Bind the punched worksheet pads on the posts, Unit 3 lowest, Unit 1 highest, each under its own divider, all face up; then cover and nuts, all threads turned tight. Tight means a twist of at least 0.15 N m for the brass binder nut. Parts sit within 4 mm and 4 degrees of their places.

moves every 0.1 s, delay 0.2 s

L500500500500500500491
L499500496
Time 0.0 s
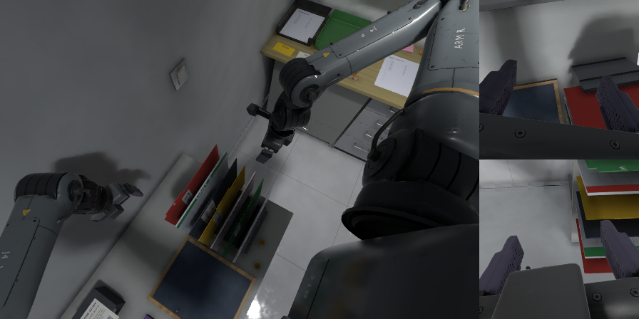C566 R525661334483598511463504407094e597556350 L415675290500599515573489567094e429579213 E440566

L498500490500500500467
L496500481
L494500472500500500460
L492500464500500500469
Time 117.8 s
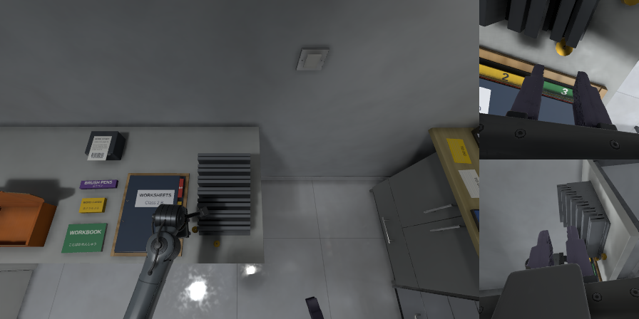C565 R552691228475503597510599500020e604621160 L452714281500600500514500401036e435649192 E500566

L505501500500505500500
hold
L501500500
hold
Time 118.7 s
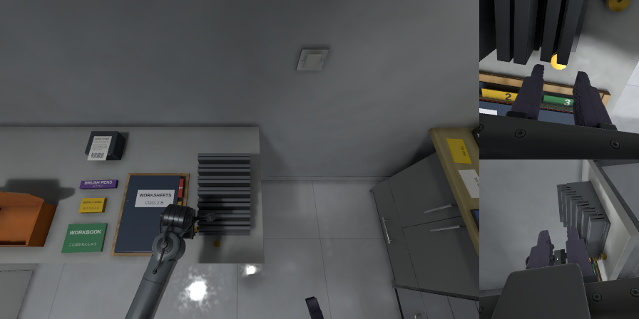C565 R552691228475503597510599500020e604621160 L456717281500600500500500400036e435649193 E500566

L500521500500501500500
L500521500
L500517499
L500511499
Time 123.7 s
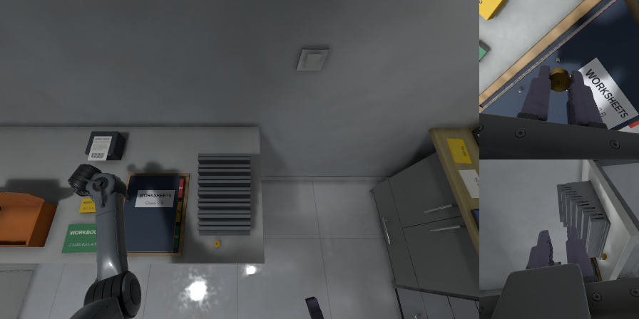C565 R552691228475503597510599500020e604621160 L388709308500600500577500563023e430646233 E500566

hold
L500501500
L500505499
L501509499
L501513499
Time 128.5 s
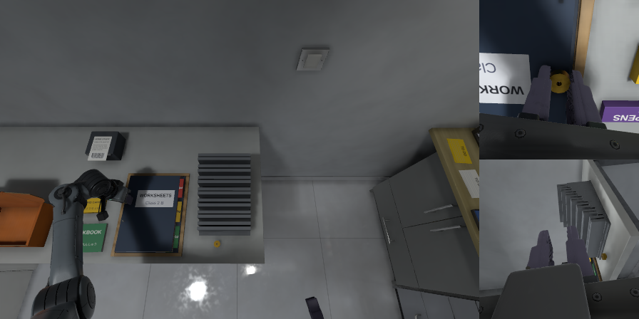C565 R552691228475503597510599500020e604621160 L388720308500600500403500525022e405640231 E500566

L501501499500553500500
L501501498500554500500
L501501498500554500500
L501501498500553500500
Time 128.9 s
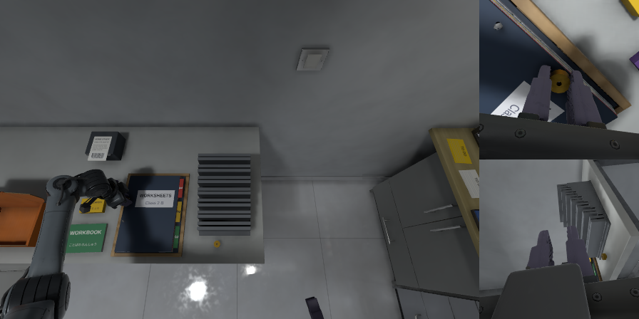C565 R552691228475503597510599500020e604621160 L387721308500600500444500583022e395634234 E500566

L501501498500554500500e489490503
L501501498500554500500
L501501498500554500500
L501501498500554500500
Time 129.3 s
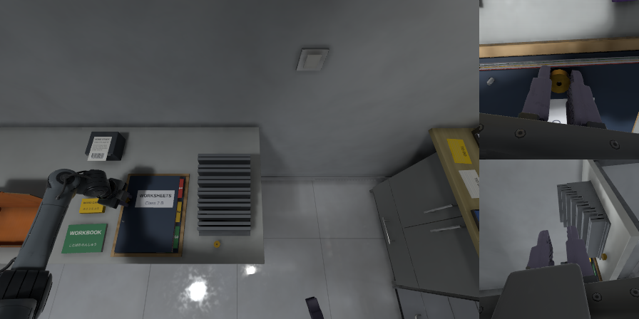C565 R552691228475503597510599500020e604621160 L387721308500600500534500594022e389629236 E500566

L500502498500554500500
L500502498500554500500
L500502498500550500500
L500502498500531500500
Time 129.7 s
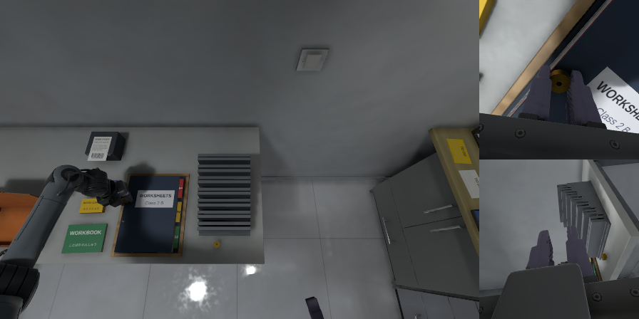C565 R552691228475503597510599500020e604622160 L387721308500600500592500538022e384623239 E500566

hold
hold
hold
L500502498500500500510
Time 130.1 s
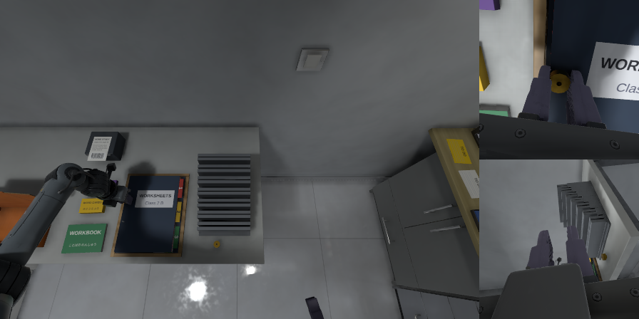C565 R552691228475503597510599500020e604622160 L387721308500600500600500491022e382620240 E500566

L500502498500500500508
L500502498500499500500
hold
hold
hold
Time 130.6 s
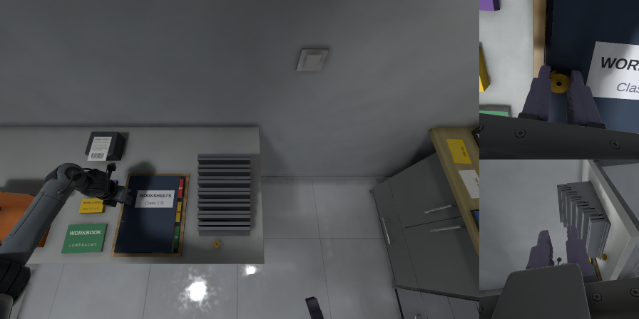C565 R552691228475503597510599500020e604622160 L387721307500600500600500490026e382620240 E500566

L501498503501487500500e503505497
L500499501500465500500
L500501499500451500500
L500500501500447500500
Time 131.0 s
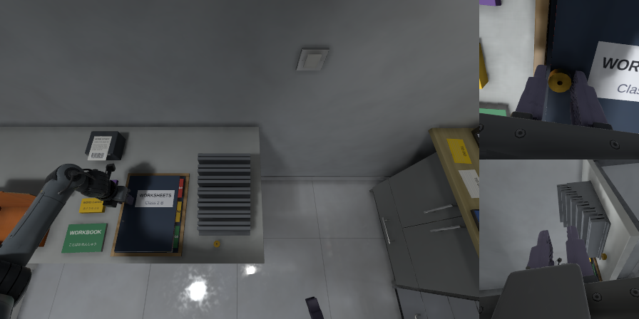C565 R552691228475503597510599500020e604621160 L387721307500600500600500494030e382621240 E500566

L500500501500446500500
L501500500500446501500e512513493
L500500499500446501500
L500500500500446500500
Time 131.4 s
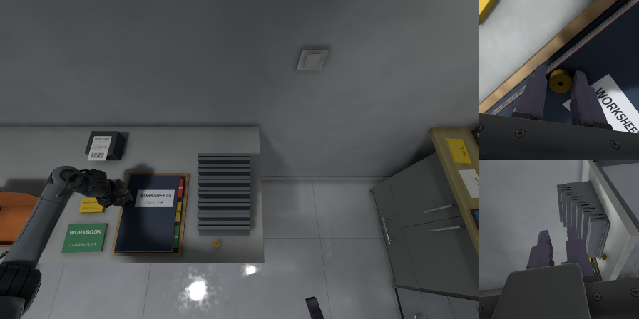C565 R552691228475503597510599500020e604621160 L387721308501600500571500570030e386626238 E500566

L500500501500446500500
L500500501500446500500e516514494
L501500500500446500500
L501500500500446500500
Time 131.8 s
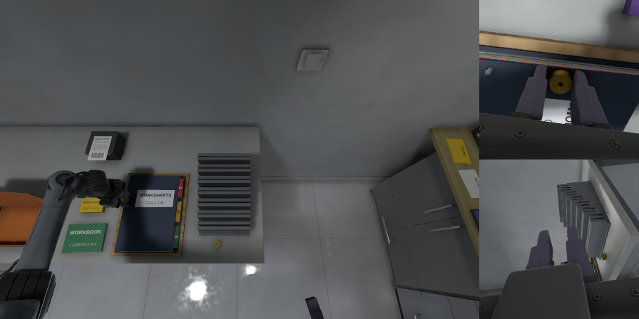C565 R552691228475503597510599500020e604622160 L387721307500600500496500600030e391631235 E500566

L500500500500447501500
L500500500500447500500
L500500500500446500500
L500500500500446500500e526514494
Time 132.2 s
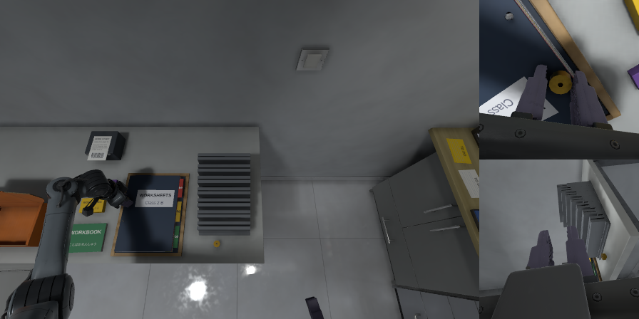C565 R552691228475503597510599500020e604621160 L388721307500600500430500572030e399637232 E500566

L500500501500446500500
L500501500500447500500
L500500500500447501500
L500500500500447501500
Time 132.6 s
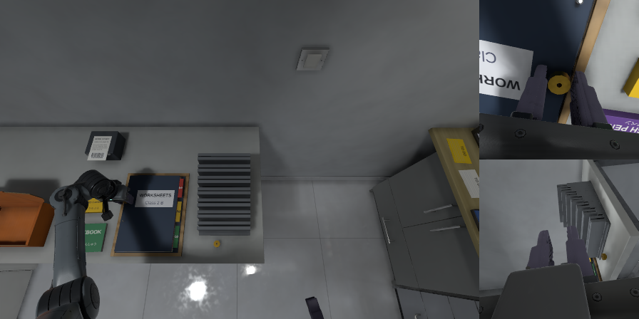C565 R552691228475503597510599500020e604621160 L388721307501600500401501486030e410643230 E500566

L500500500500447500500
L500500500500447500500
L500500501500447501500
L500500500500446501500
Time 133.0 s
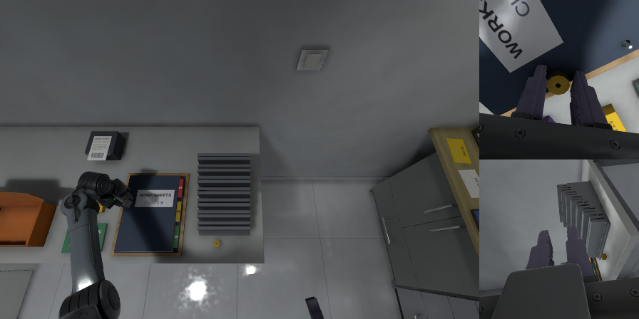C565 R552691228475503597510599500020e604621160 L387721307501600500443500418030e420646228 E500566

L500500500500446500500
L500500500500447500500
L500499501500447501500
L500500501500447501500
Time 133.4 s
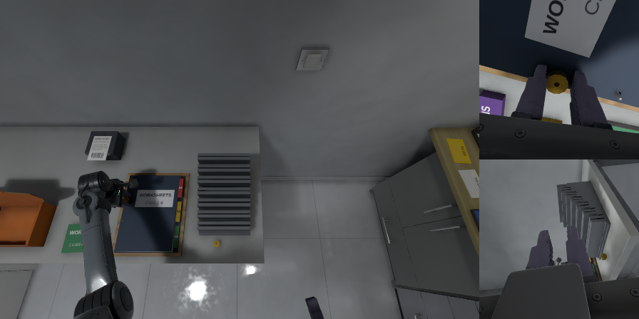C565 R552691228475503597510599500020e604621160 L388721307501600500523500403030e426647228 E500566

L500500500500447500500
L500500500500446500500e505498507
L499500501499446501500
L499500500499447500500
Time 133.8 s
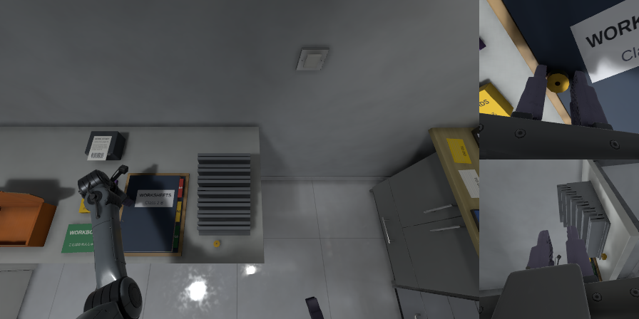C565 R552691228475503597510599500020e604621160 L388721307501600500587500451030e431647230 E500566

L500500500500447500500
L501500500500447501500
L500500500500459501500
L500500500500481500500e501499504
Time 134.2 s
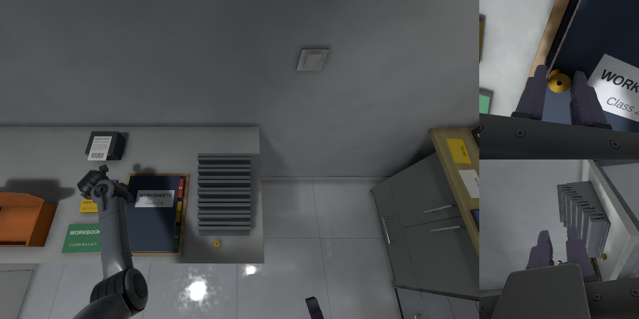C565 R552691228475503597510599500020e604622160 L387721308501600500598499522030e433646235 E500566

L500500499499496500500
hold
L500500500500501500470
hold
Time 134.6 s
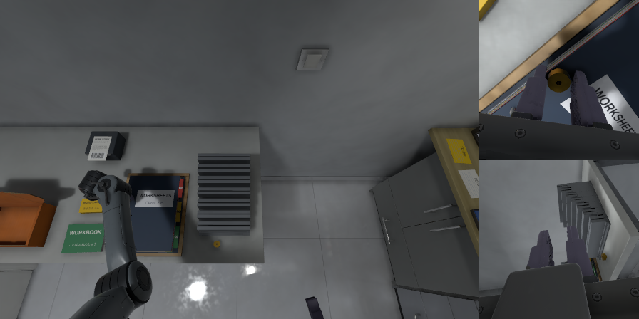C565 R552691228475503597510599500020e604622160 L388721307500600500576500565030e435645238 E500566

L500500500500500500500
hold
hold
hold
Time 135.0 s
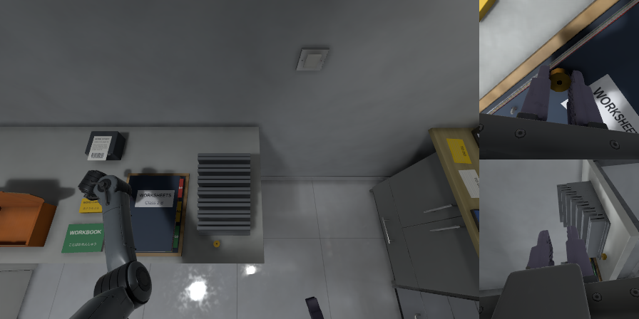C565 R552691228475503597510599500020e604622160 L388721307500600500577500564023e435645238 E500566

L500500500500512500500
L499500500500535500500
L500500500500550500500
L500500500500554500500
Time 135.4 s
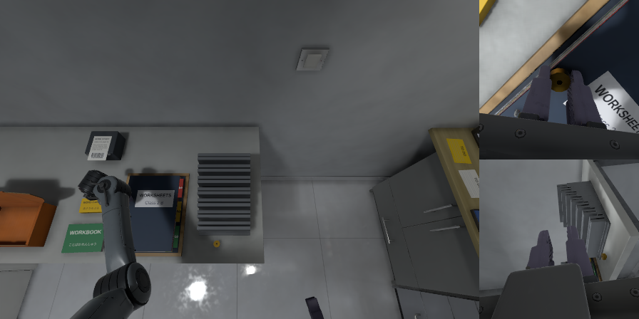C565 R552691228475503597510599500020e604622160 L388721307500600500581500558022e434645238 E500566

L500500501500554500500
L500500501500554500500
L501501500500554500500
L501501500500554500500
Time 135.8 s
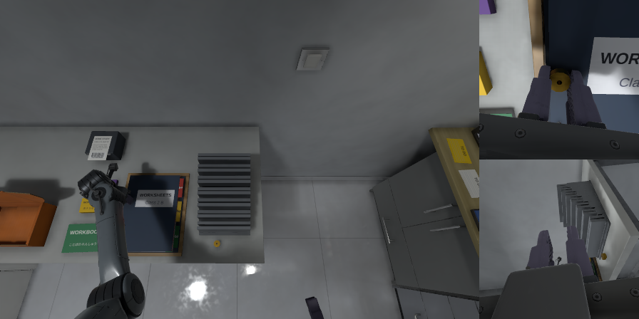C565 R552691228475503597510599500020e604622160 L387721307500600500596500473022e431647232 E500566

L501501500500554500500
L502501500500554500500
L502501499500553500500e487500495
L502501499500553500500
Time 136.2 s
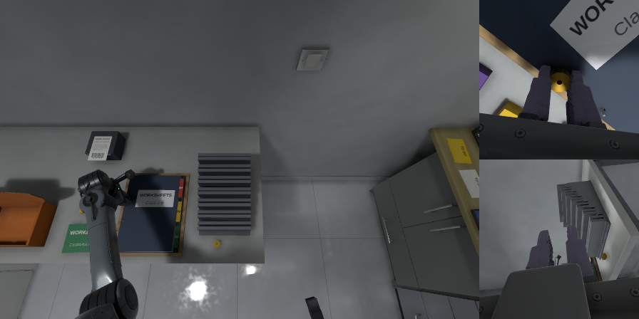C565 R552691228475503597510599500020e604622160 L387721308500600500545500410022e428647229 E500566

L502501499500554500500
L502501498500554500500
L502501498500554500500
L502501498499554500500
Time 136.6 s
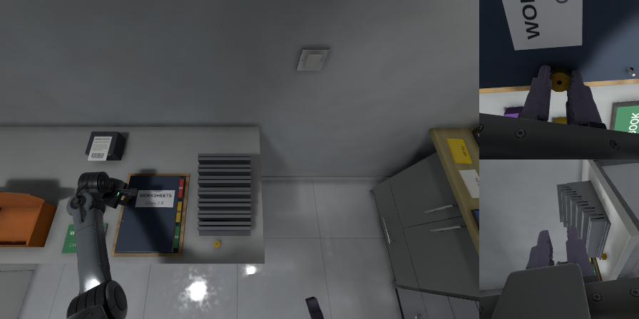C565 R552691228475503597510599500020e605621160 L387721308500600500464500407022e422647228 E500566

L502501497499554500500
L502501497499553500500e476491504
L501501497500553500500
L501501497500554500500
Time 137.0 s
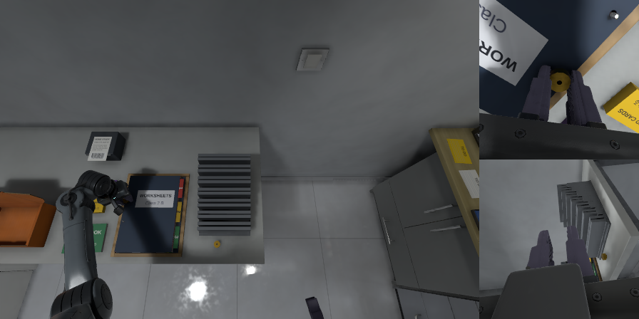C565 R552691228475503597510599500020e604621160 L387721308500600501407500464022e415645229 E500566

L501501497499554501500
L500501497499554501500
L500501497499554501500
L500501497500553501500
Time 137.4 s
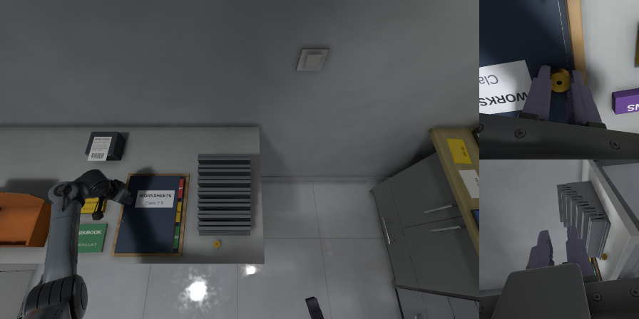C565 R552691228475503597510599500020e604622160 L388721308500600501406500535022e403639231 E500566

L499501497500553500500
L499501498500554501500
L499501498500554501500
L499501498500554501500e488489505
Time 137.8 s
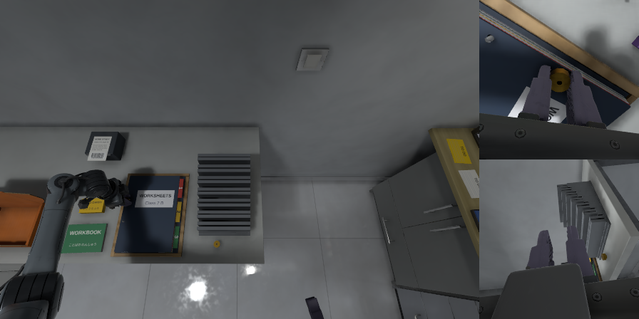C565 R552691228475503597510599500020e604622160 L388721308501600500472500596022e394633234 E500566

L499501499500553501500
L499501499500553501500
L499501499500554500500
L499501500500554500500
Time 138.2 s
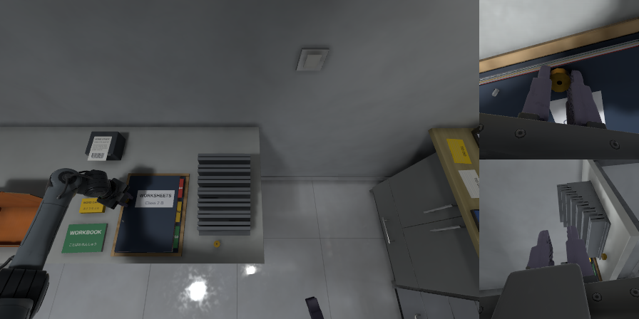C565 R552691228475503597510599500020e604622160 L388721308500600500543500590022e388628236 E500566

L499501500500554500500e493491505
L500501500500554500500
L500501500500541500500
L500501500500519500500
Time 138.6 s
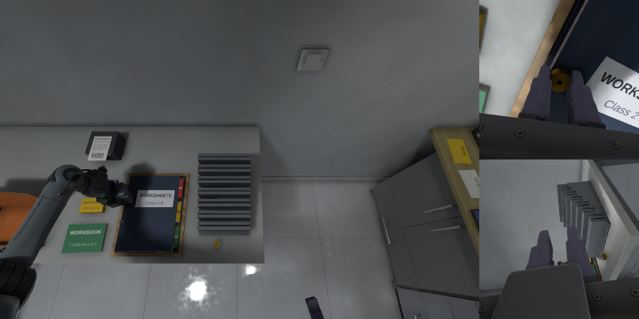C565 R552691228475503597510599500020e604622160 L388721307500600500598500519022e384623239 E500566

hold
hold
L501501500500500500510
L501501500500500500508
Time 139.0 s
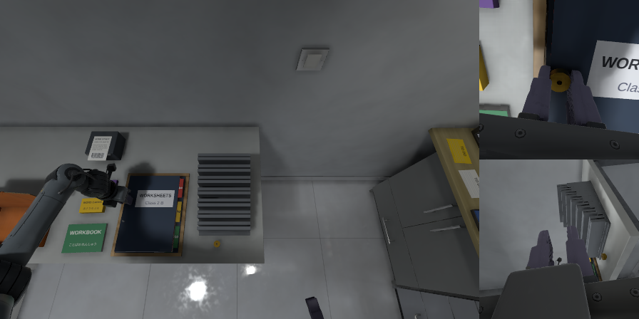C565 R552691228475503597510599500020e604622160 L387721307500600500600500491022e382621240 E500566

hold
hold
L499500501500495500500
L499499501500476500500
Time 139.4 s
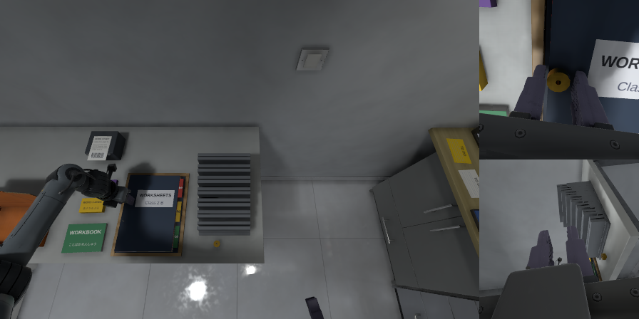C565 R552691228475503597510599500020e604621160 L388721307500600500600500490032e382621240 E500566

L500500501500456500500
L501500501500448501500
L501500500500446501500
L500500500500446500500e510513492
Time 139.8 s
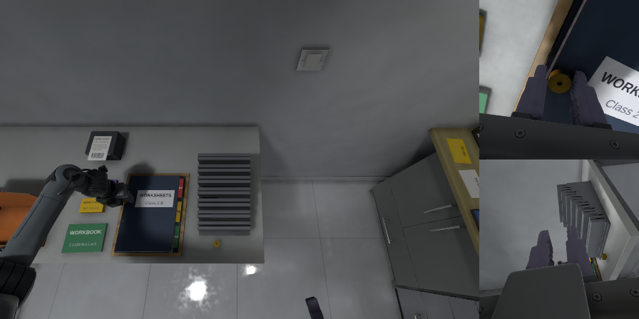C565 R552691228475503597510599500020e604621160 L388721307500600500593500536030e384622240 E500566

L500500500500446500500
L500500500500446500500
L500500501500446501500
L500501500500446501500e515513493
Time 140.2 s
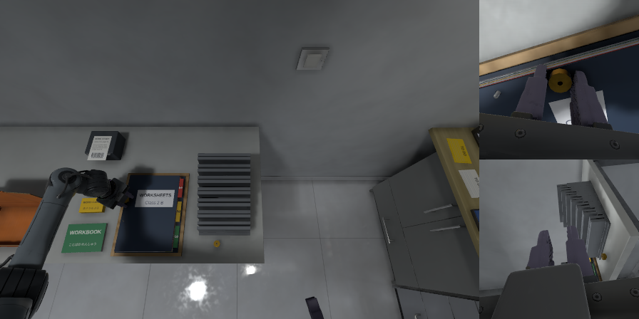C565 R552691228475503597510599500020e604621160 L388721307500600500546500589030e388628237 E500566

L500500500500446500500
L500500499500446500500
L500500500500447500500
L501500500500447500500
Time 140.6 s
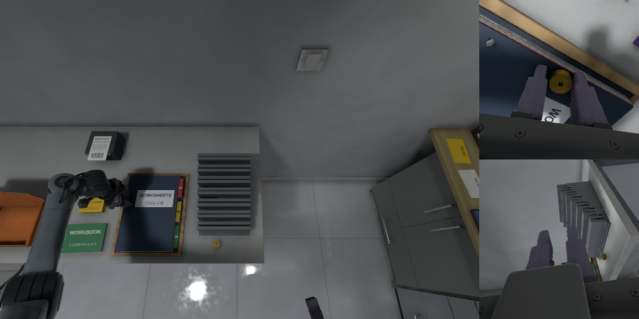C565 R552691228475503597510599500020e604622160 L388721307500600500465500594030e394633234 E500566

L501500501500446500500e523515494
L500500500500446500500
L500501499500447501500
L500500501500446501500
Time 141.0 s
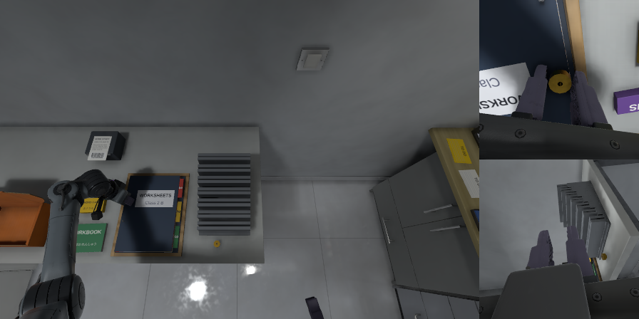C565 R552691228475503597510599500020e604621160 L388721308501600500404501528030e402639232 E500566

L500500501500446500500
L500500500500447500500
L500500500500447501500
L500500500500447501500
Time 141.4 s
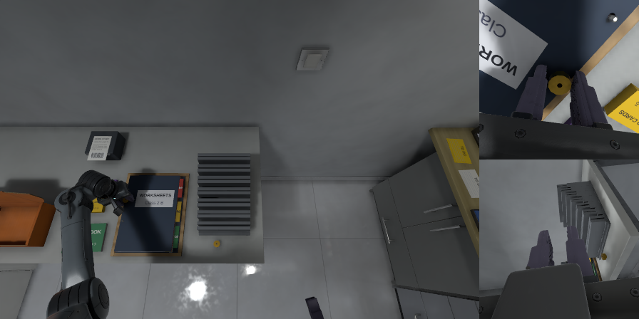C565 R552691228475503597510599500020e604621160 L388721308500600500415500447030e413644230 E500566

L500500500500447500500
L500500500500447500500
L500500500500447501500
L500500500500446501500
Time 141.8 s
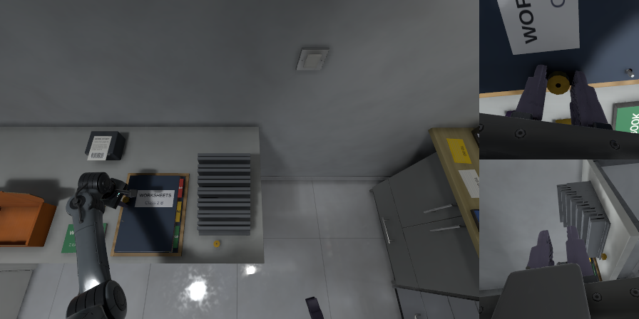C565 R552691228475503597510599500020e604621160 L388721307501600500481500402030e422647228 E500566

L500500500500446500500
L500499501500447501500
L499500501500447501500
L500500500500447500500
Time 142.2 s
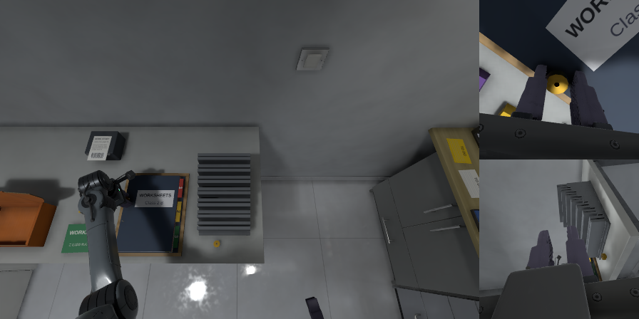C565 R552691228475503597510599500020e604621160 L388721307501600500560500420030e428647228 E500566

L500500500500446500500e506498507
L499500501500446501500
L499500500499447501500
L501500500499447500500
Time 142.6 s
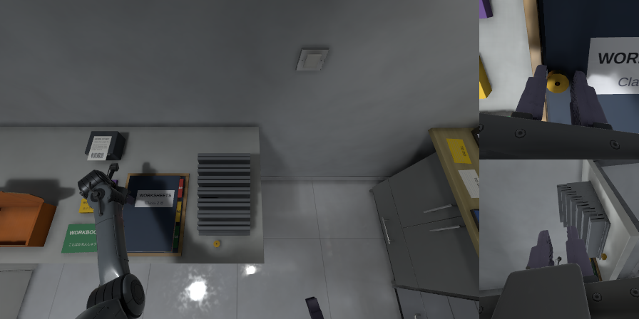C565 R552691228475503597510599500020e604621160 L388721308500600501600500491030e431647231 E500566

L500500500500450500500
L500500500500470500500
L500500500499490500500
hold
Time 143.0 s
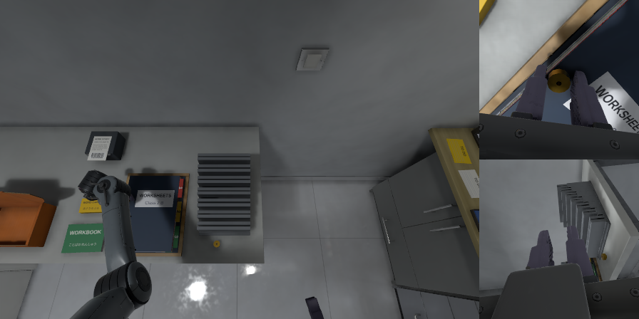C565 R552691228475503597510599500020e604622160 L388721308500600500582499557030e435645238 E500566

L500500500500501501470
hold
hold
hold
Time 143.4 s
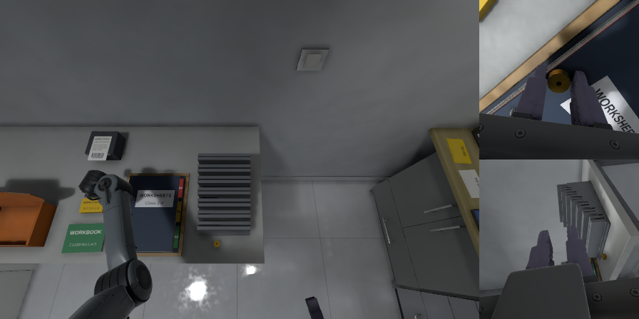C565 R552691228475503597510599500020e604622160 L388721308500600500577500564030e435645239 E500566

hold
hold
L500500500500504499500
L500500500500523499500e495504490
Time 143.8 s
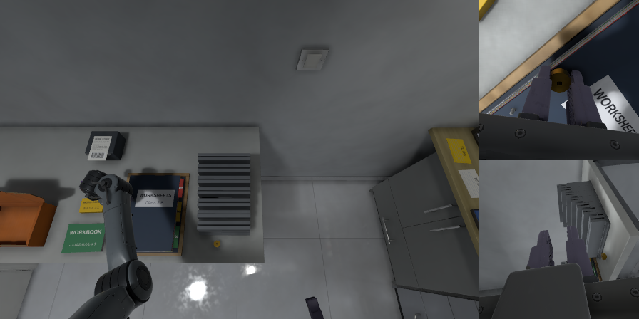C565 R552691228475503597510599500020e604622160 L388721307500600500577500564022e435645239 E500566

L500500500500543500500
L500500500500552500500
L500500501500555500500
L501500501500555500500
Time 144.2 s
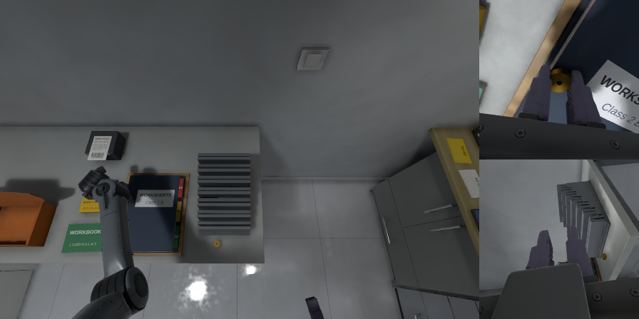C565 R552691228475503597510599500020e604621160 L388721307500600500597500525022e433646235 E500566

L501500501500554500500
L501500501500554500500
L502500500500554500500
L502500500500553500500
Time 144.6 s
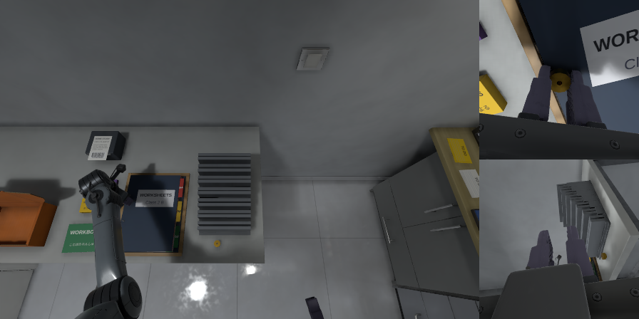C565 R552691228475503597510599500020e604621160 L387721307500600500583500444022e430647230 E500566

L502500500500553500500e488499495
L503500500500554500500
L503500499500554500500
L503500499500554500500
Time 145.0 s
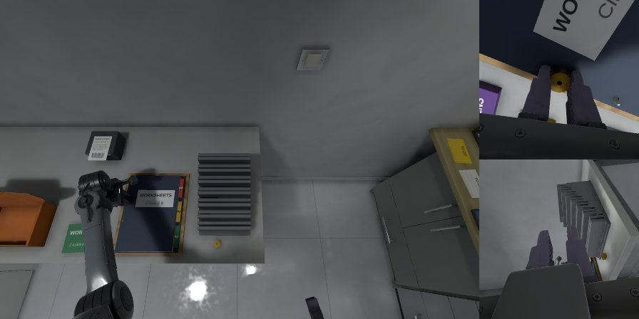C565 R552691228475503597510599500020e604621160 L387721308500600500515500401022e426647228 E500566

L503500499499554500500
L503500498499554500500e481494504
L503500498499554500500
L502500498499554500500
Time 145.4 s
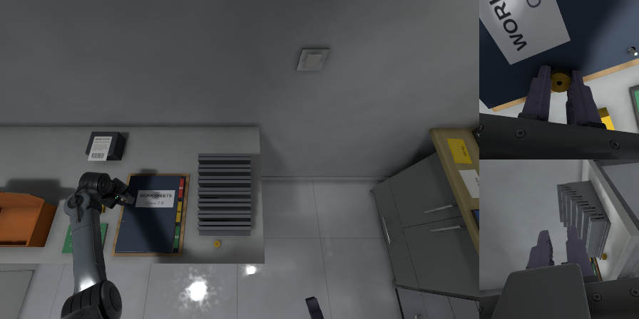C565 R552691228475503597510599500020e604622160 L387721308500600501437500422022e420646228 E500566

L502500497499554500500
L502500497499554500500
L502500497499553500500
L501500497499553500500
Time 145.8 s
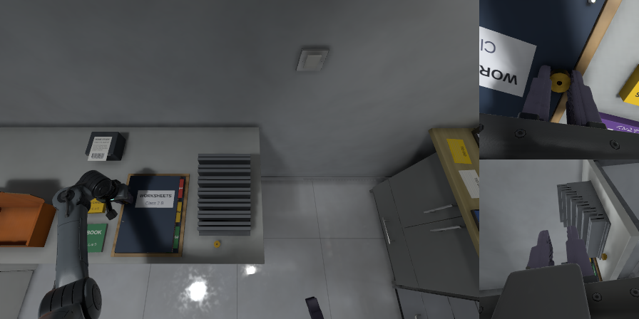C565 R552691228475503597510599500020e604622160 L387722308500600501401500484022e410643230 E500566

L501500497499554501500
L500500497499554501500
L500500498499554500500
L500500498500554500500
